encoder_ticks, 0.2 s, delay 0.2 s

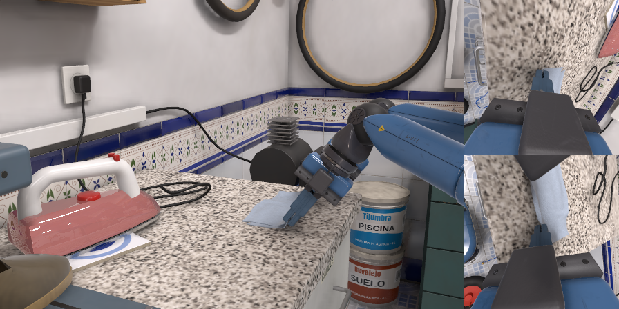R joints -3 -14 113 29 -66 -100, 462 -99 887, 50 47 -73, 82 0 57, 2. L joints -37 -5 108 -29 -81 129, 463 66 885, 56 19 -81, 82 0 57, 2. Torso joints 731. Camera 205 874 1208, 42 -88 -23, -91 -42 -1
2017,1894,3333,2377,1293,909,2,1633,1988,3278,1715,1124,3515,2,731

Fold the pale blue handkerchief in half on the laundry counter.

2016,1874,3337,2382,1318,895,0,1620,1973,3280,1700,1137,3535,0,731
